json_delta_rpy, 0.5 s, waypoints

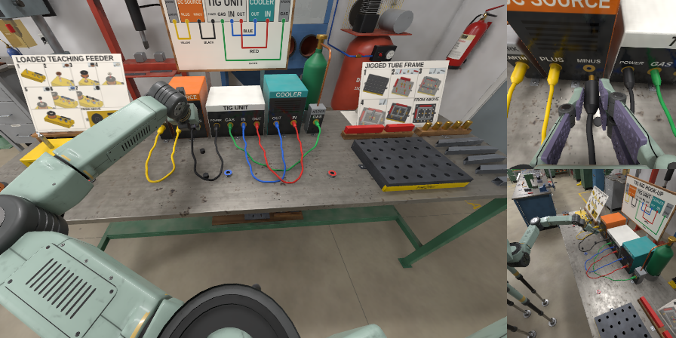R 904 12 132, 71 -14 -69, -19 -98 0, 21. Base. Camera 234 -24 501, 68 -21 -70, -30 -95 0

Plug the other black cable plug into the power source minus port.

{"arm": {"position": {"x": 35.4, "y": -0.4, "z": -51.5}, "rotation": {"roll": -0.1, "pitch": -1.9, "yaw": -2.3}, "grip": 0.00}, "base": {"forward": -0.1, "left": 0.0, "turn_left": 0.0}}
